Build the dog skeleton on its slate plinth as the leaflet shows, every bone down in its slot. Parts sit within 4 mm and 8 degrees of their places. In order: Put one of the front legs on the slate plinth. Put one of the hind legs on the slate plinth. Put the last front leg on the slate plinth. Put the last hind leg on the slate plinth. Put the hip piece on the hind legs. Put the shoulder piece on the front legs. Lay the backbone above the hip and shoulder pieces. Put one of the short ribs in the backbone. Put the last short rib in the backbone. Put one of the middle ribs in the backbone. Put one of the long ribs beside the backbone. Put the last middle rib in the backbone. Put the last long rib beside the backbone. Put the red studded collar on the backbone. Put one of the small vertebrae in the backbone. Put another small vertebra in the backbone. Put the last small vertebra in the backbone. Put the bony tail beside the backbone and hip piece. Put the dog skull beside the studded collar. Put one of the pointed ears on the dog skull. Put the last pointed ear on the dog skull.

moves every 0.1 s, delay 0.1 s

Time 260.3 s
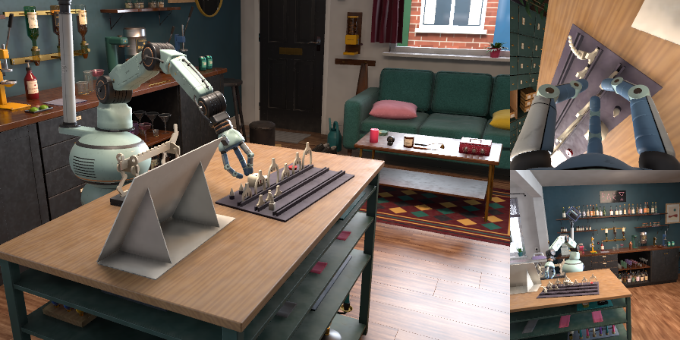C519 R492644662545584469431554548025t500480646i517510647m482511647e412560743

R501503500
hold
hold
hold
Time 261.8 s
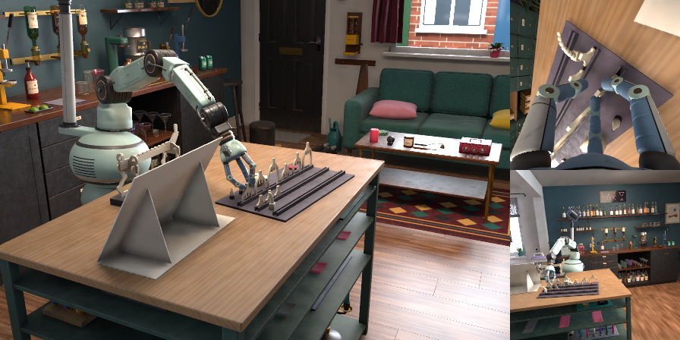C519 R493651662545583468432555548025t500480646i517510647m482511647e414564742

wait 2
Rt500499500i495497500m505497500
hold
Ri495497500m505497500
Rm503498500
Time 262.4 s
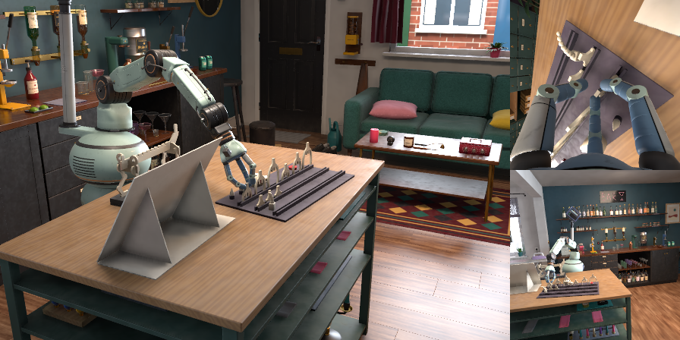C519 R493651662545583468432555548020t500479646i514508647m486508647e414564742

Ri497499500m503498500
Ri496499499m505497499
Ri495499498m507497498
Ri494499497m508497497
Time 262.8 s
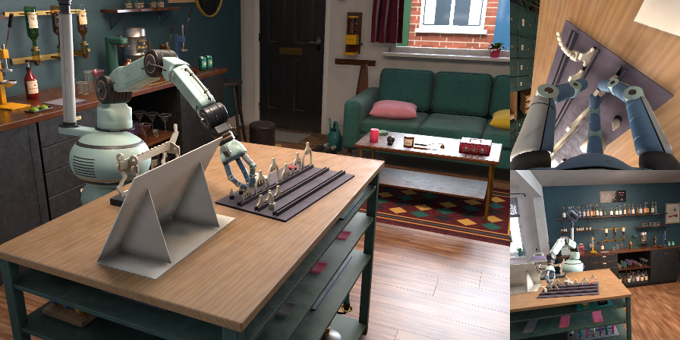C519 R493651662545583468432555548018t500479646i513507647m487507647e414564742

Ri493499497m508498496
Ri492500497m508499496
hold
hold
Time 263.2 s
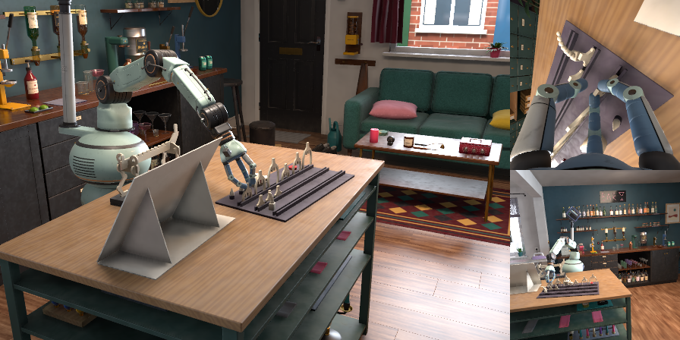C519 R493651662545583468432555548016t500479646i513506647m488506647e414564742

R500496500
R500491500
R499483500
R498476501500499500500
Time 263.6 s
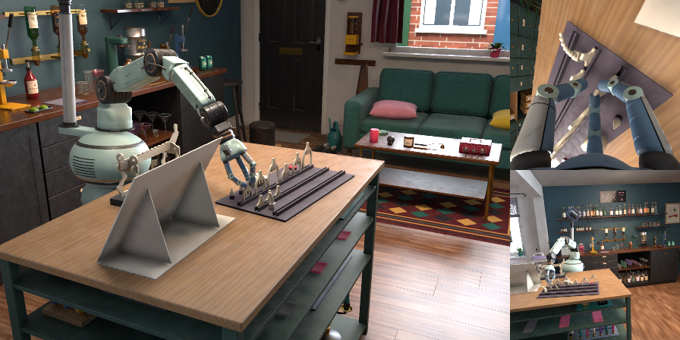C519 R493650662545583468432555548016t500479646i513507647m488506647e413563743

R494473502500496500500
R487476504500493500500
R479480506500489500500
R472484507500485500500
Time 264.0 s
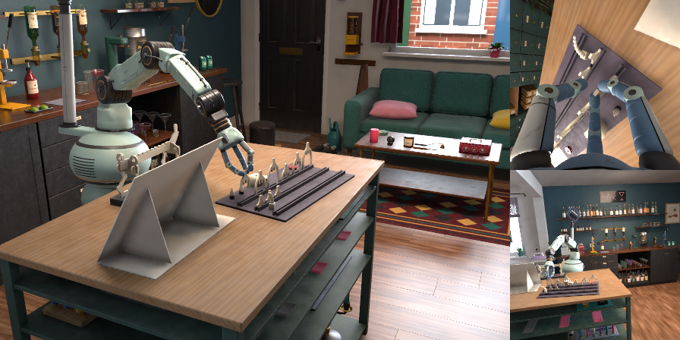C519 R489638663547583471428555542017t500479646i513507647m488506647e408553744

R468487509500482500500
R466487509501481500500
R466487509501481500500
R466488509500480500500
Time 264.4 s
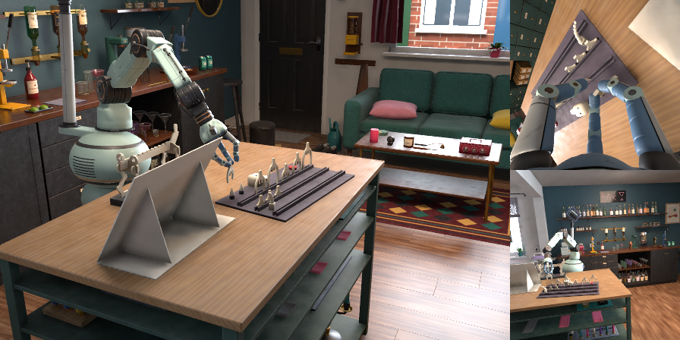C519 R477633667552583482421555525017t500479646i513507647m488506647e401545744

R466489510500480500500
R466488510501481500500
R466488509501481501500
R466488509500480501500
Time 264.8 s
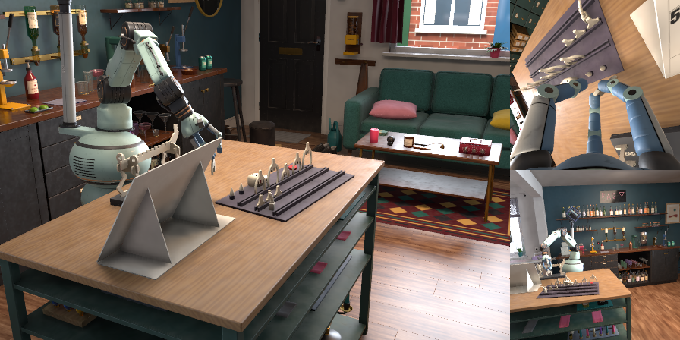C519 R461627672556583499417556499017t500479646i513507647m488506647e390538743

R466488509500481501500
R466487509501481500500
R466488509501480500500
R466489509500481501500
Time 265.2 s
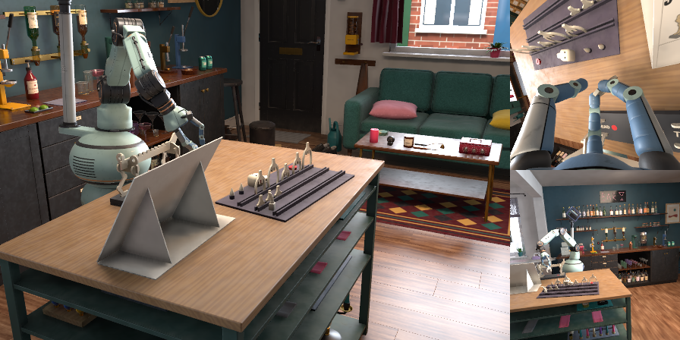C519 R446622677554583515421556475017t500479646i513507647m488506647e383536742

R466488509500481501500
R467487509500480501500
R467488509501480501500
R467489509501481501500
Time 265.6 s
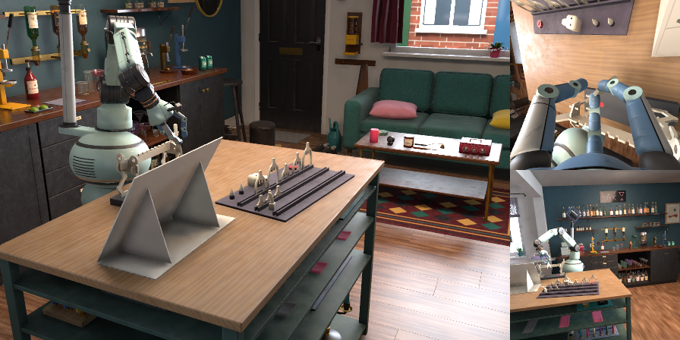C519 R432616681547584529431555453017t500479646i513507647m488506647e378534741

R466488510500481500500
R466488509500481500500
R467489509501481501500
R469490509500482501500
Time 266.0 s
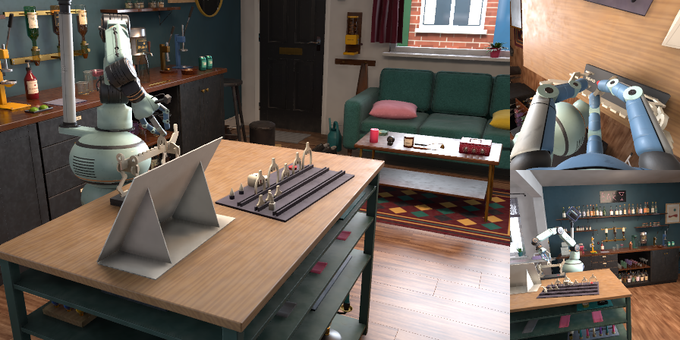C519 R419612686539584539444555437017t500479646i513507647m488506647e374533741

R474494508500484501500
R479500506501488501500
R488505503501492501500
R495506501
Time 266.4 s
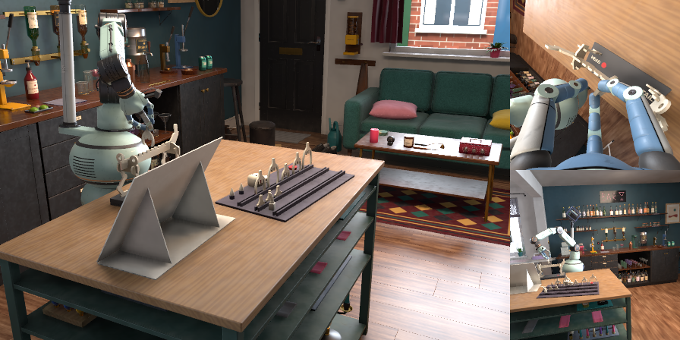C519 R406610689527584547461554426017t500479646i513507647m488506647e371532741

R499504500
hold
hold
R500500500
hold
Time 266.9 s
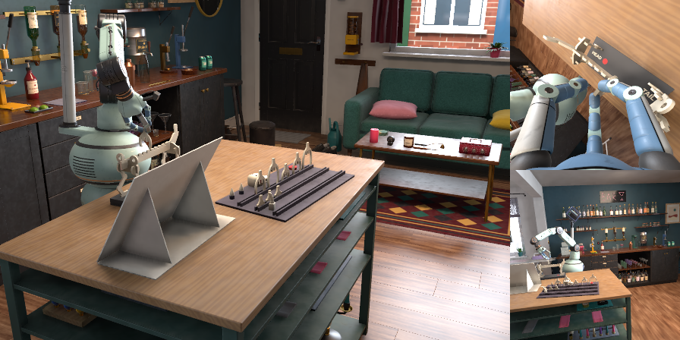C519 R405611690526584548462554425017t500479646i513507647m488506647e371533740

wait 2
R499502498500499498500
R499506496500498496500
R499514497500498497500
R500519498500499498500
R501517499
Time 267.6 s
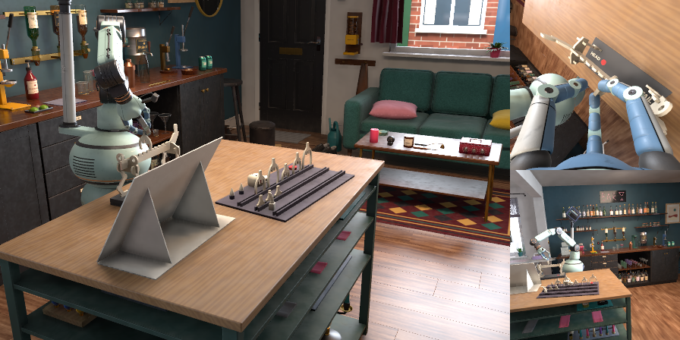C519 R405615688528583549466556424017t500479646i513507647m488506647e371535738

R500512500
R500509500
R500509500
R500510500
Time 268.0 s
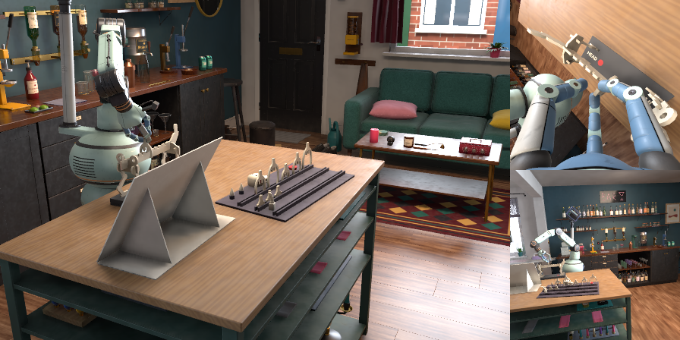C519 R405620688528583549466556424017t500479646i513507647m488506647e371536737

R500511500
R500509500
R500505500
R500502500
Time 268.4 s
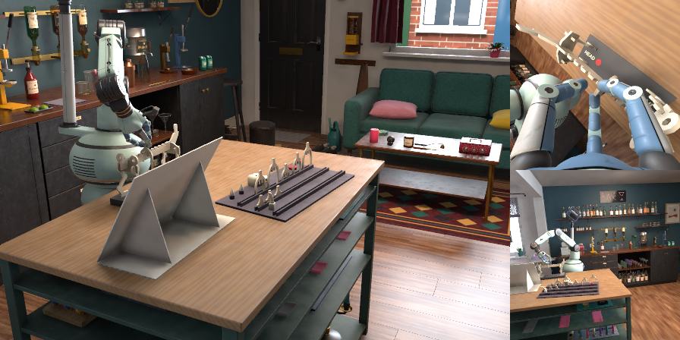C519 R405624688528583549466556424017t500479646i513507647m488506647e372537735

hold
hold
Ri505503499m495503499
hold
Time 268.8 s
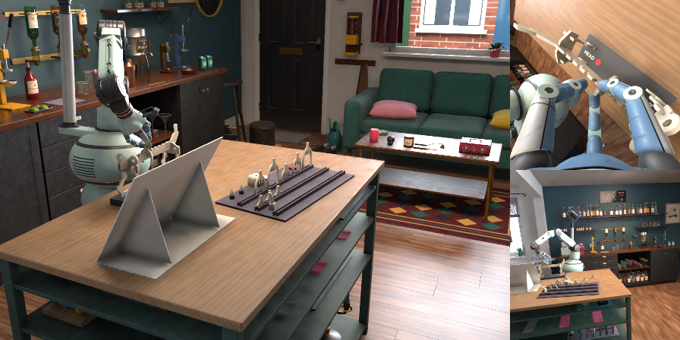C519 R405625688528583548466556424017t500479646i513507647m488506647e372538735

hold
Ri505503500m494504500
Ri502501501m497502501
hold
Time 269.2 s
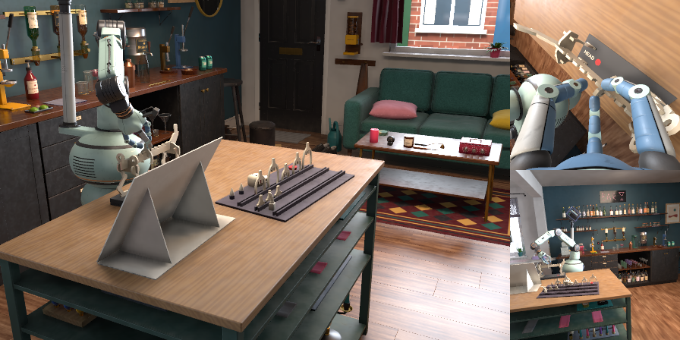C519 R405625688528583548466556424026t500479646i519510646m481510646e372538735

Rm500500501
hold
Rm501500500
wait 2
R500496500
R500492500
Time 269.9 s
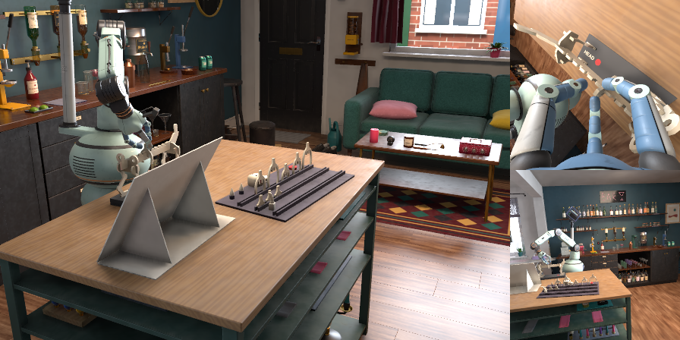C519 R405625688528583549466556424026t500479646i519510647m482511647e372537736

R502485501500499500500
R505481501499498500500
R515484503496496499500
R525491506494493499500
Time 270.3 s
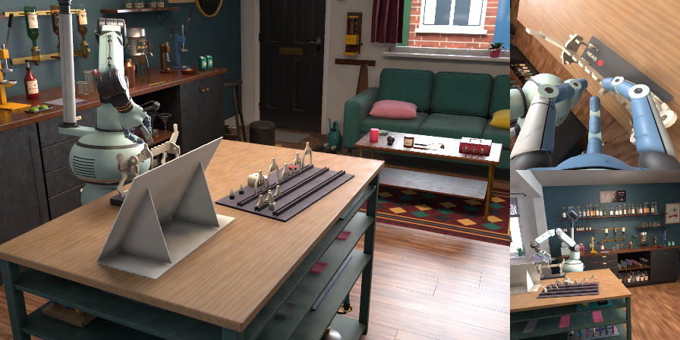C519 R407618688528583548468555423026t500479646i519510647m482511647e373535738

R535500509492489498500
R543506511490487498500
R546510511488487497500
R546510511488486497500
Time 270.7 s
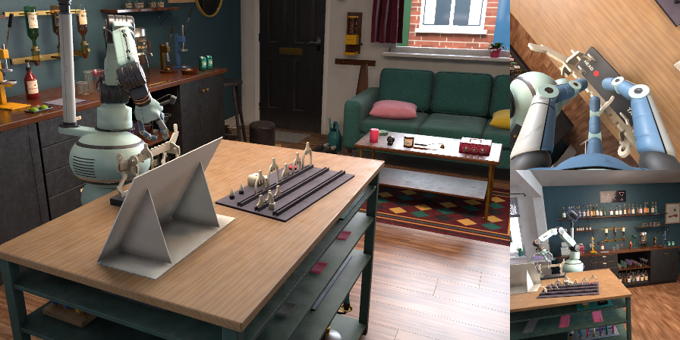C519 R423619692522589541483545412026t500479646i519510647m482511647e382533744

R546509511488486497500
R545509511488487497500
R545510511489487497500
R545510511489486497500
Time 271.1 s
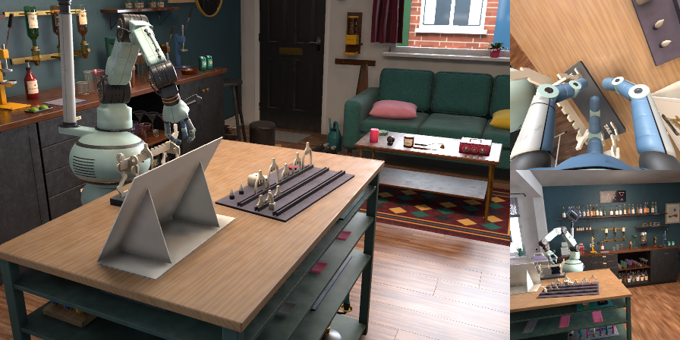C519 R442623697519594528503528404026t500479646i519510647m482511647e393534750

R546510511488486497500
R545510511488487497500
R545510511489487497500
R544510511489487497500
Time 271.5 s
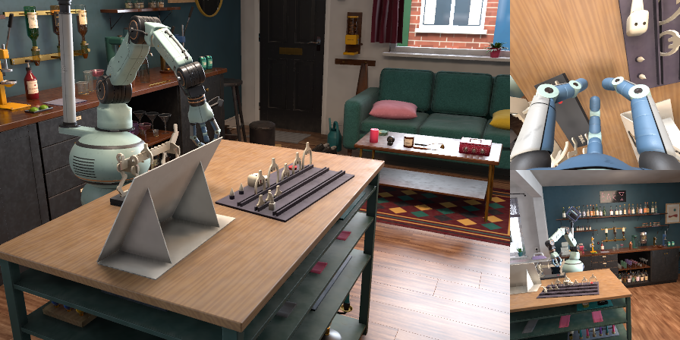C519 R462628701517597516524512404026t500479646i519510647m482511647e402536755

R544510511489487497500
R544510511488486497500
R545510511488486496500
R545510511489487496500
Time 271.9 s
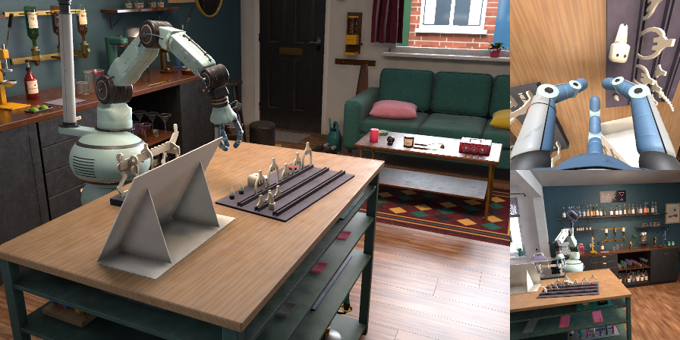C519 R482632705519598503544494410026t500479646i519510647m482511647e412541760

R545510511489487497500
R545510511488486497500
R545511511488486497500
R545511511488486497500
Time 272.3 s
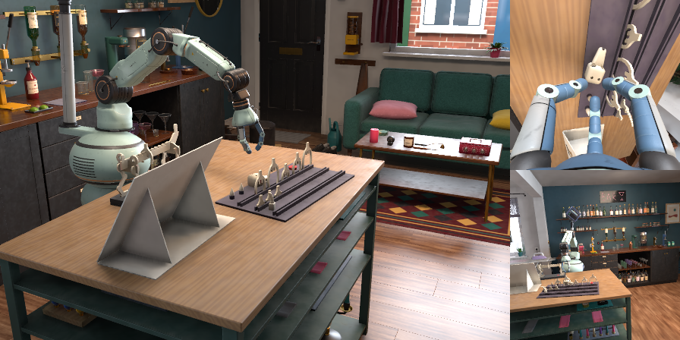C519 R499636709523597492558480421026t500479646i519510647m482511647e419547763

R545511511488486497500
R543512510489487497500
R535514508491490497500
R525515506494493497500
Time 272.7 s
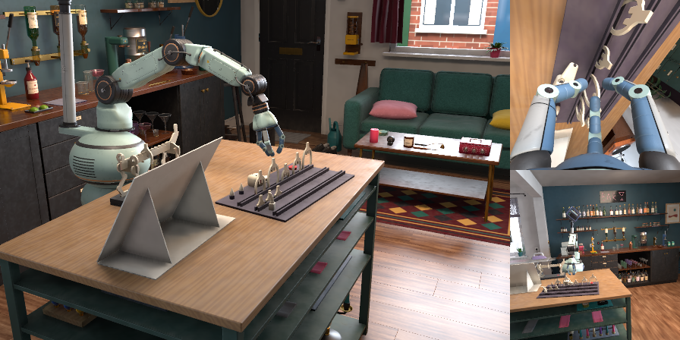C519 R519640713529594481572466440026t500479646i519510647m482511647e428558767

R514512503496495498500
R506509500
R502505500
hold
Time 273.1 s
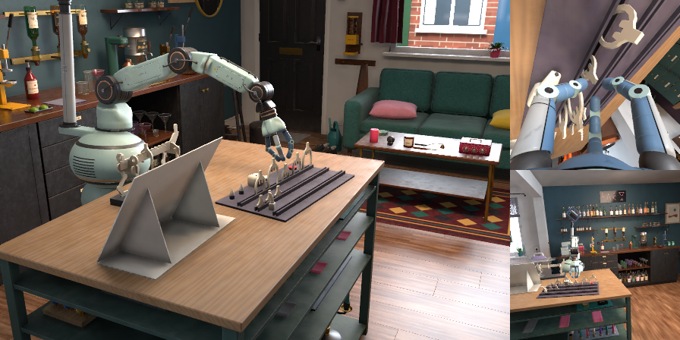C519 R526646715533592477575460448026t500479646i519510647m482511647e432565768

hold
hold
Rt500506502
hold
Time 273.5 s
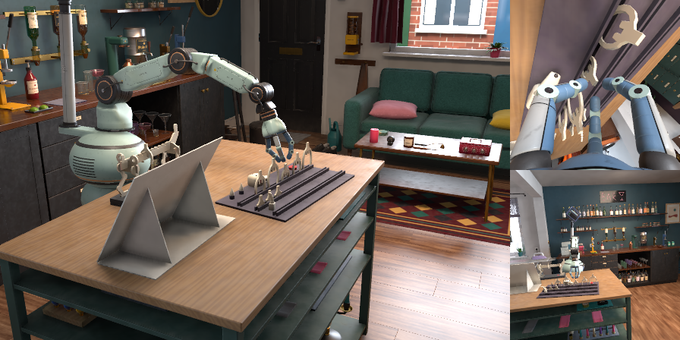C519 R526646715533592477575460447026t500479646i519510647m482511647e432565768

Rt500507501
Rt500508499
hold
hold
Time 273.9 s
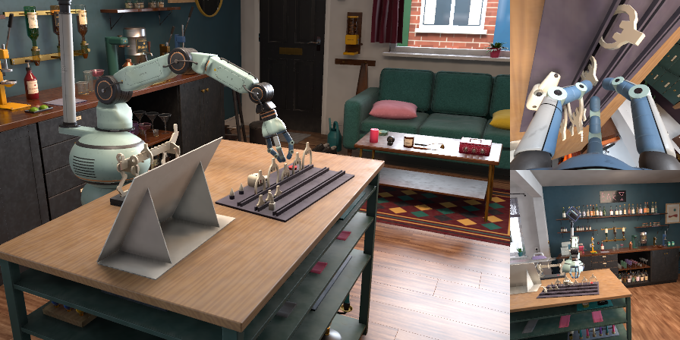C519 R526646715533592478575460447019t500489647i519510647m482511647e432565768

Rt500501499
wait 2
R500504500
R501509500
R501514500501500500500
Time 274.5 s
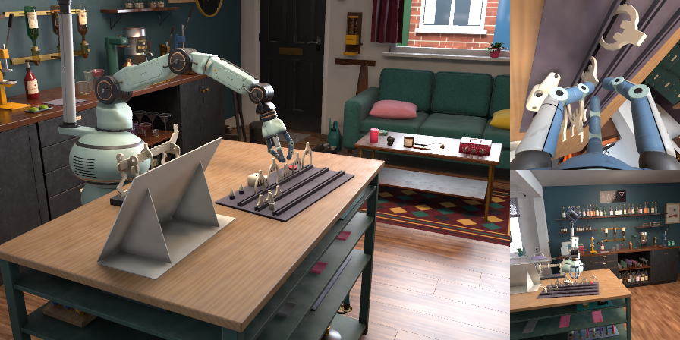C519 R526647715533592478575460447019t500490646i519510647m482511647e432565768

R501516500
R500513500
R500507500
hold
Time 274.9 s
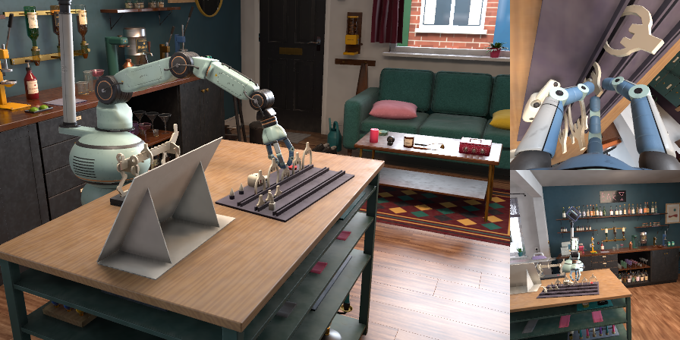C519 R527653715533592478575461447019t500490646i519510647m482511647e433569767

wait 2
Ri495497500m505497500
hold
Ri494497500m505497500
Rm504498500
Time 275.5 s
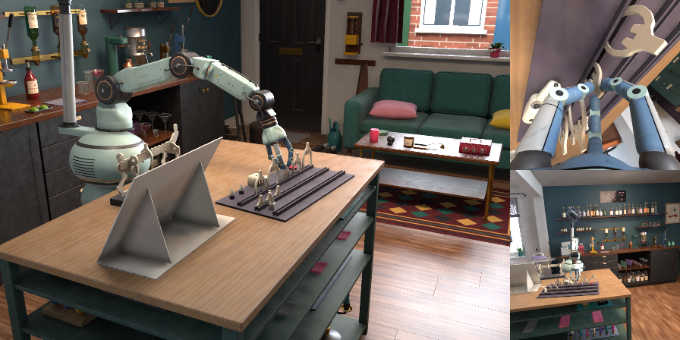C519 R526653715533592478575461447014t500490646i516509647m484509647e433569767

hold
Ri497499499m503498499
Ri495499498m505498499
Ri494498497m506497498
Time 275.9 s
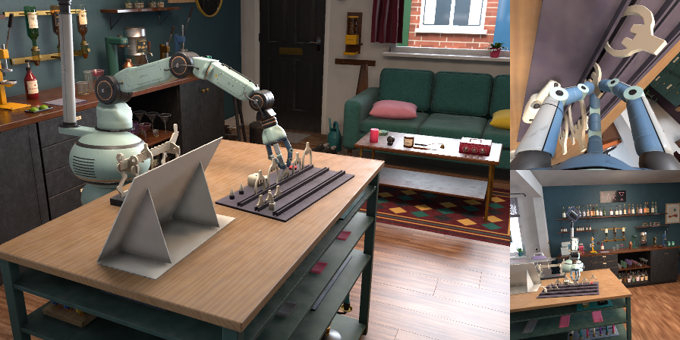C519 R526653715533592478575461447010t500490646i513507647m487507647e433569767

Ri493498497m507498498
Ri492498496m507498496
Ri491499496m507499496
hold
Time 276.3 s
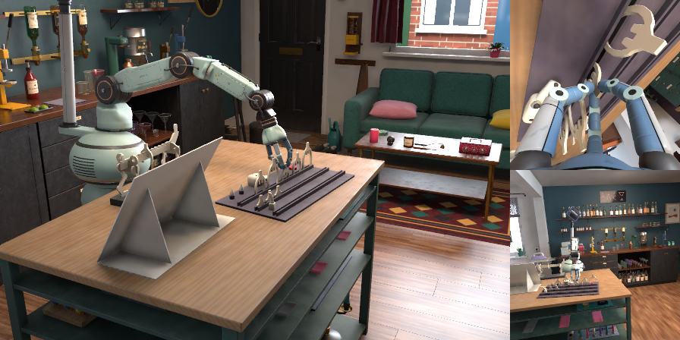C519 R526653715533592478575461447009t500490646i513506647m488506647e433569767

hold
R500496500
R500491500
R500483500
R498476500500501500500
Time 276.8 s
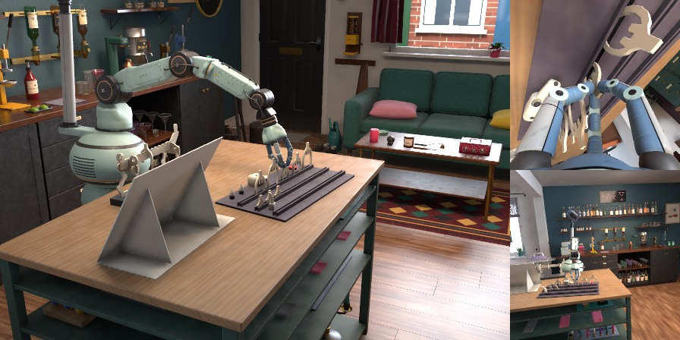C519 R526651715533592478575461447009t500490646i512506646m487506646e433567768

R490473498500504500500
R480475496500507501500
R468478494500511501500
R457481493500515501500
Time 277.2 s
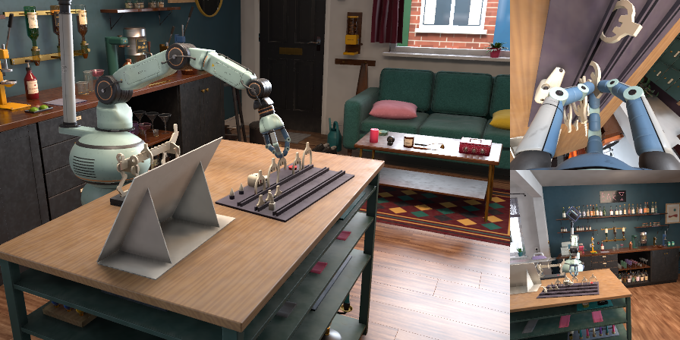C519 R522641714531592476572461443009t500490646i512506646m487506646e429559769

R451483492500517500500
R449483492500518500500
R448484491500519501500
R449485491500519501500
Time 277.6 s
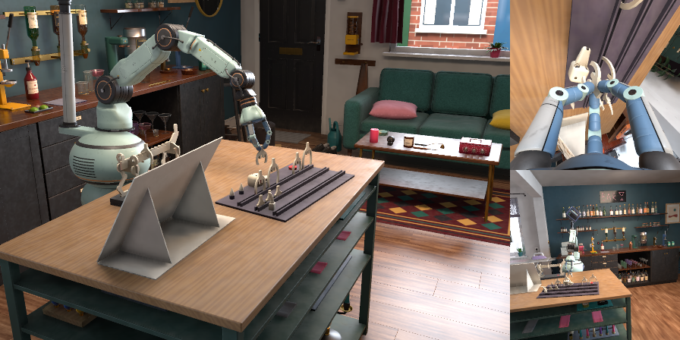C519 R499632710524592469554461426009t500490646i512506646m487506646e416538773

R449485491500519501500
R451485492500518502500
R452485491500517502500
R451485491500518501500
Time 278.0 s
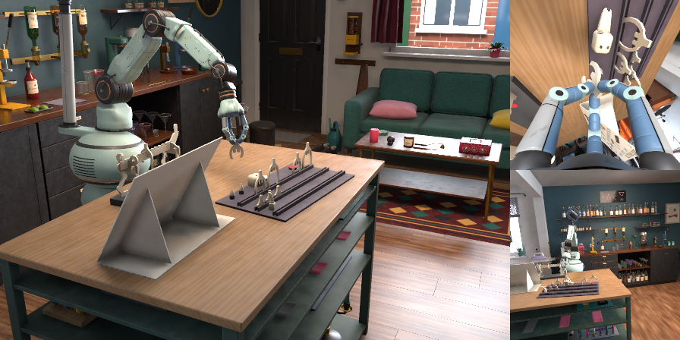C519 R480627707516592464535461415009t500490646i512506646m487506646e408529775

R451485491500518501500
R452485491500517501500
R451485491500518501500
R451485491500518501500
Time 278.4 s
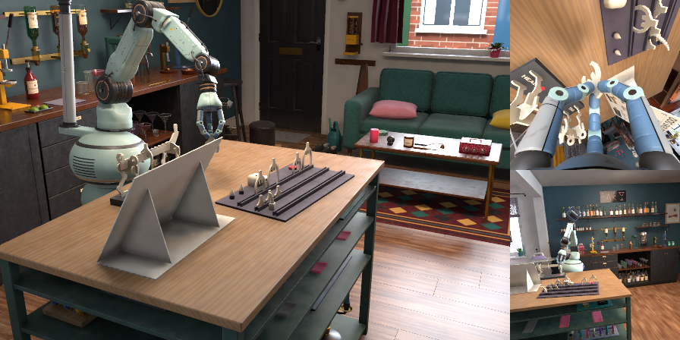C519 R456620703505592462509461408009t500490646i512506646m487506646e395519778

R450485491500518501500
R450485491500518501500
R449484490500519501500
R449484490500519501500
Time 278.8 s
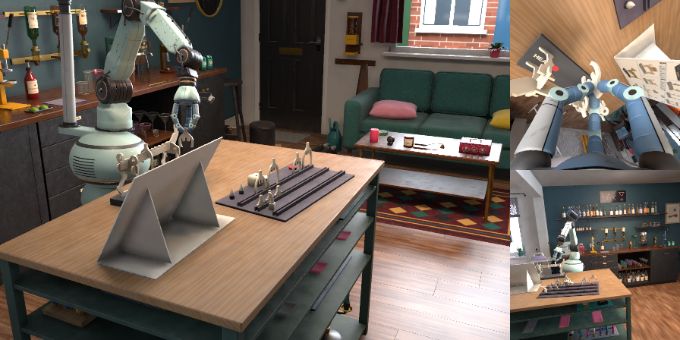C519 R433613699494592462484462409009t500490646i512506646m487506646e385514780

R452487491500518501500
R456491492500516501500
R466499494500512501500
R478507495500508501500
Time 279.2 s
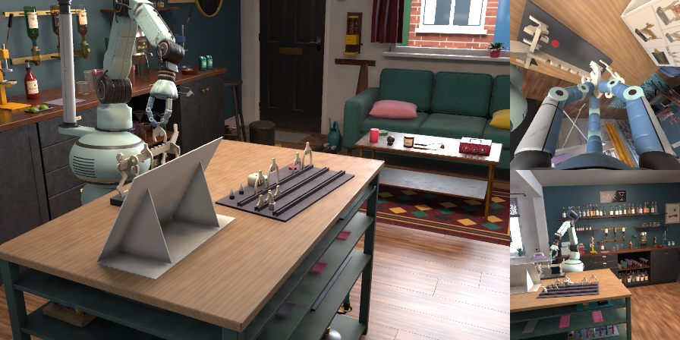C519 R415609696485592465464462415009t500490646i512506646m487506646e379512781

R489511497500504501500
R497510499
R500506500
hold
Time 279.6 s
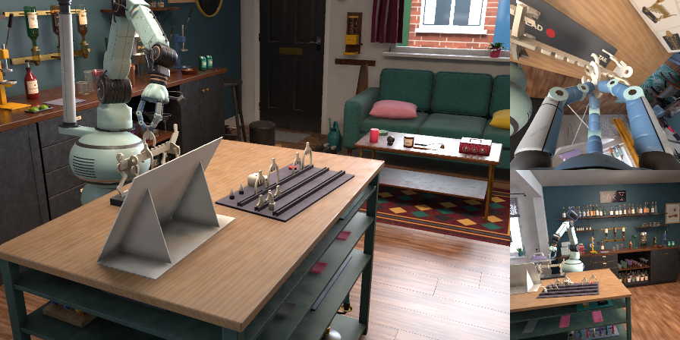C519 R408612695482592466458462418009t500490646i512506646m487506646e379512780

hold
hold
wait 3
R500505500
R499511499500501499500
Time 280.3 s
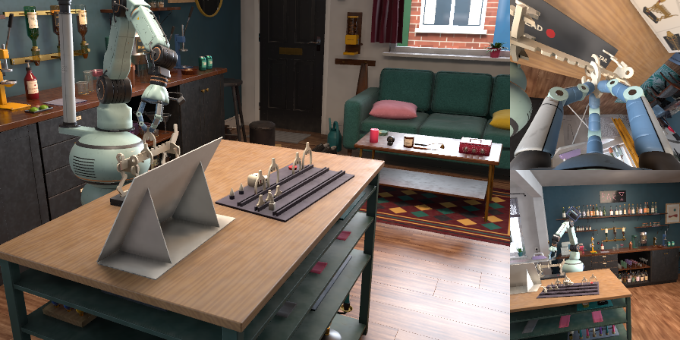C519 R409613695482592466458461418009t500490646i512506646m487506646e379512779

R500516499
R500517500500500500500
R500514500
R500509500
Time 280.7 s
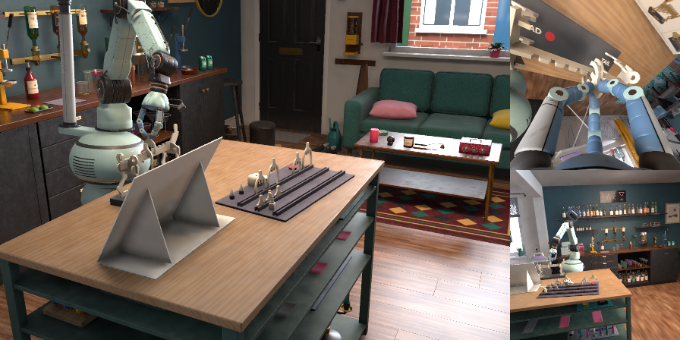C519 R408620694482592466458462418009t500490646i512506646m487506646e381514776

R500508500
R500509500
R500510500
R500510500
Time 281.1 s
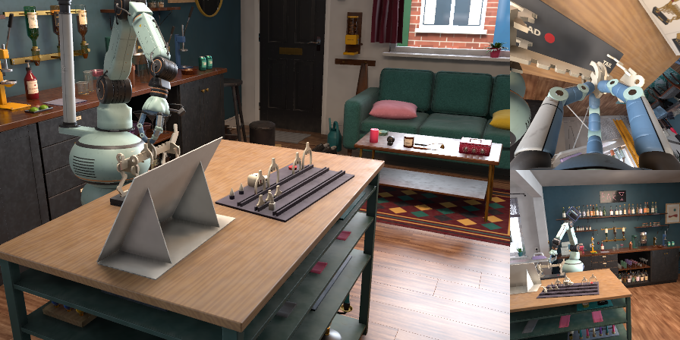C519 R409624694482592466458462418009t500490646i512506646m487506646e382515775

R500508500
R500505500
hold
hold
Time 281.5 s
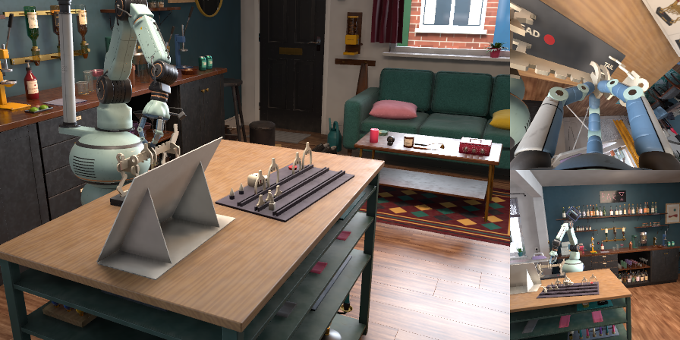C519 R409626694482592466458462418009t500490646i512506646m487506646e383515774

Ri505503500m495503500
hold
Ri505503499m495503499
Ri505503500m495503500
